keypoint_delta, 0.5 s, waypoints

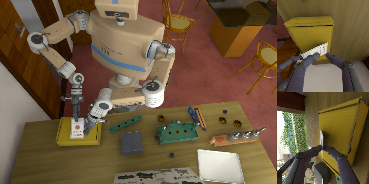R -311 912 419, 3 61 -79, -3 79 61, 0, tips 0 -8 145, 0 4 146. L -246 882 353, -45 89 -6, 6 -4 -100, 14, tips 0 16 146, 0 -15 147. Base. Camera 1047, 4 82 56, 100 -5 0

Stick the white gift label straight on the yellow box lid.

R498527513501499500501499500t500510495i500489496 L447540501507504501508503510t500500500i500499500 B500500500
